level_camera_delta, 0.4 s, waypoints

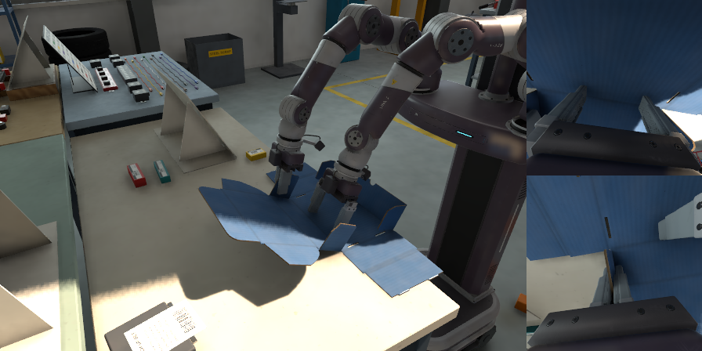R 30 553 849, -17 98 -9, 46 0 -89, 8. L 139 584 746, -36 92 -17, 45 1 -89, 94. Base. Camera 1404, -2 52 86, 100 3 0

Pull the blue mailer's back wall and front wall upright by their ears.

R540494519499499502498 L499510498499499499500 B500500500
